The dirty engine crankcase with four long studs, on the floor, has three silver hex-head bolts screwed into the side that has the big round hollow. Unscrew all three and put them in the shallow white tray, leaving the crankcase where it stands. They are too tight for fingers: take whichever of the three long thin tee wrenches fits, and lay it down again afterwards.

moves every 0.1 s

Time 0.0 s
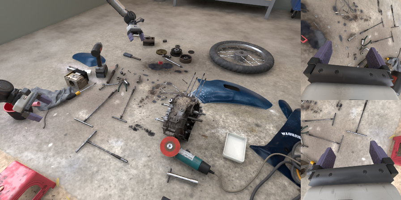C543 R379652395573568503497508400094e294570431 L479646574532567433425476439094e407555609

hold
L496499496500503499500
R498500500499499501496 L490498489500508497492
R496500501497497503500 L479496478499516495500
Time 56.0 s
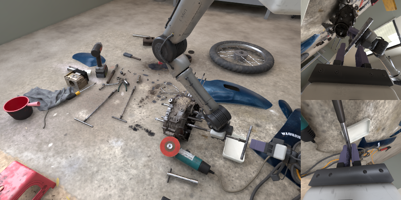C543 R586671372540590517546464581008e519576405 L607661356421525556450421465030e680586366

L478507516472509520470e481502505
L481505513485505511500
L492502505
L501500500499500500500
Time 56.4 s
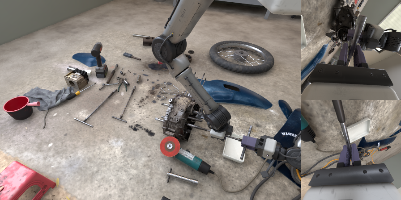C543 R586670372541590517546464581008e519576405 L601662360421525556460410483015e674586368

L502500500
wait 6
L501500500
hold
hold
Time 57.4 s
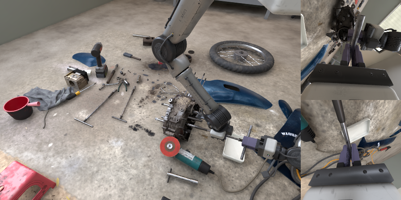C543 R586670372541590517546464581008e519576405 L601663360421525556460410484010e675586368

L501500499520494486500
L501500499539488473500
L501499499547485467500
L501499499548485466500e498499503
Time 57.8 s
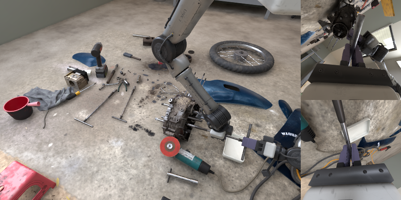C543 R586670372541590517546463581009e519576405 L601663360421525556444435450010e675586368

L501500500548485466500
L501500500548485467500
L501500500547485467500
L500499499547485466500
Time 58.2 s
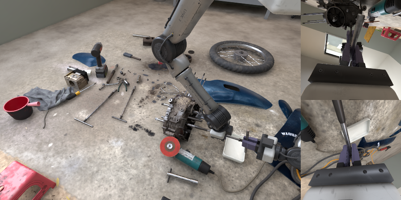C543 R586670372541590517545463581009e519576405 L601663360421525556449524417010e674586368

L500499499548485466500e497499504
L501500499548485466500
L501500500548485466500
L501500500547485466500
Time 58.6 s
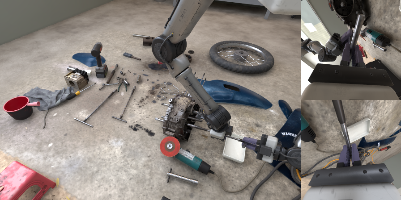C543 R586670372541590518546463581009e519576405 L601662360421525556487583445010e673586369

L501500500548485466500e496500504
L501500500545486468500
L500500499533489477500
L500500499519494487500
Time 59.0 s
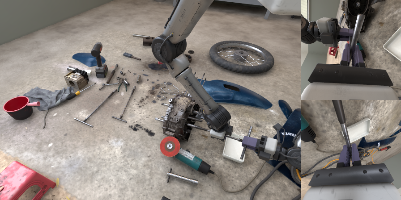C543 R586670372541590517546463581009e519576405 L601663360421525556538591513010e671586371

L500499499512496492500
L500499499510496493500
L500500499510496493500
L500500499511496493500
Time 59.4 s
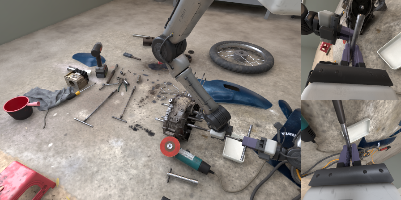C543 R586670372541590517546463581009e519576405 L601663360421525556547583529010e671586371

L499500497510496493500e487498507
L499500497509496493500e465496518
L499500499509496493520e450493521
L499500503507497494500e462494514
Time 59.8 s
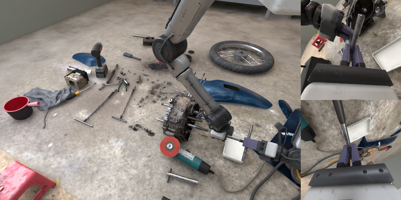C543 R586670372541590517546464581009e519576405 L602662359421525556553573543010e659585376

L499500503503499497500
hold
hold
hold
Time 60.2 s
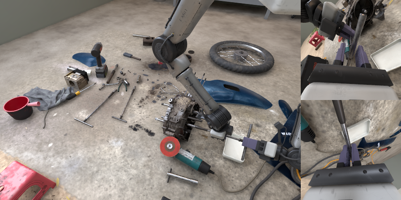C543 R586671372540590518546464581008e519576405 L602662359421525556555570546030e655584377

hold
L499500500
hold
hold
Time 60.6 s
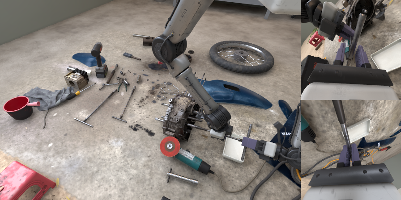C543 R586671372540590518546464581008e519576405 L601662360421525556555570546030e655584377

hold
hold
L514496491e503500501
L528492481499500501500e505501501
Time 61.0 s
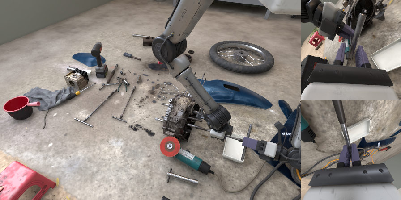C543 R586670372541590517546464581008e519576405 L603662358421525556555570546030e656584377

R503499498 L533491477494502505500e510502498
R506498496 L527493480486505510500e514503495
R508497494500500498500 L516497486474508518500e515503493
R507496493501500497500 L505501492465511525500e512502492
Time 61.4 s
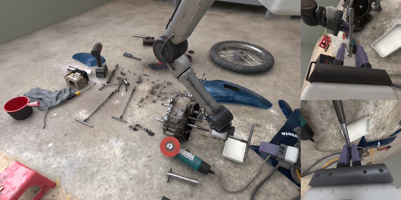C543 R588670371541589518545463581008e520577404 L614659350421525556546585526030e661585376

R502497493504499494500 L499504496460513528500e510502491
R498498494506497491500 L498504497459513529500e509502492
R495498495507497489500 L499504496458513530500e509502492
R495498495508497489500 L499504495458513529500e508502492
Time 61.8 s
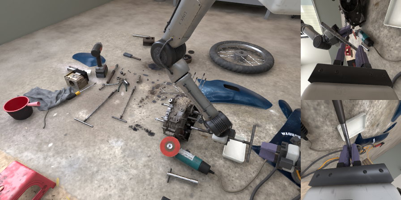C543 R588669369551582525538452579008e518578398 L614661348421525556505594465030e665586372

R496498495508497489500 L501504496459513529500e508502492
R497498495508497489500 L501504497459513529500e507502492
R496497496507497489500 L501504496458513529500e506501491
R496497495507497489500 L500504496458513529500e505501491
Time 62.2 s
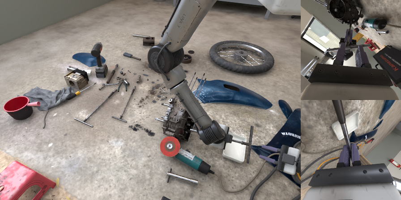C543 R587669367560572535527440575008e515579391 L614662347421525556466558426030e668587369

R495498495508497489500 L499504496458513529500e505501491
R495498494508497489500 L499504496458513529500e505502492
R496497494507497489500 L501504496458513529500e504501492
R496497495507497489500 L501504497458513529500e503501491
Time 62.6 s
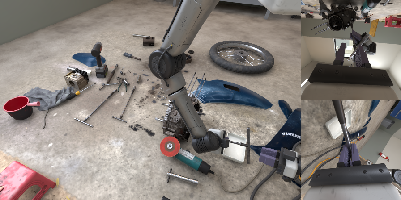C543 R584668365570555546512428568008e517581385 L614664345421525556439478424030e669587365

R495498496507498490500 L500503496459513529500e502501491
R495498498506498492500 L500504496459513529500e502502491
R494499500503498495500 L500504496461512527500e502501492
R495501502 L500503497467510523500e501500493
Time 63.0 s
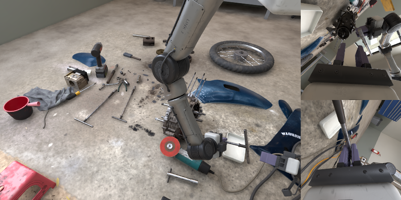C543 R582667364574542552501422562008e519583380 L614666343421525556451420466030e670588361

R497501502500500500500 L499501499480507514500
hold
hold
hold
